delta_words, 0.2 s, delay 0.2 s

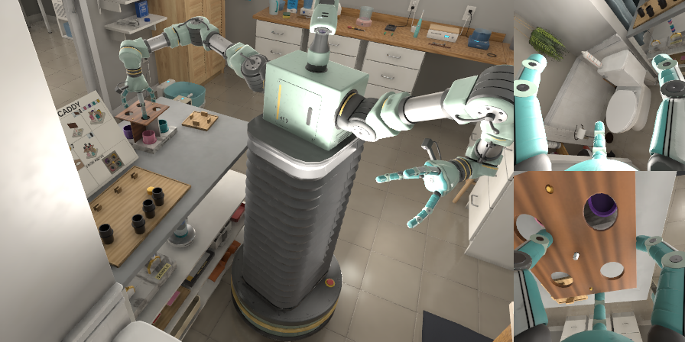R -457 764 1346, 0 100 1, -45 -1 89, 118, tips 0 -72 147, 50 29 147, -61 36 147. L 382 576 652, -93 21 -31, -25 29 93, 142, tips 0 82 147, 71 -41 147, -71 -41 147. Base. Camera 897, 3 63 78, 100 -5 0

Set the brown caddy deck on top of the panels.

R up 2 away 1 tipaway 0 open 9t500495500i504502500m495502500 L right 0 tipaway 0 B500500500
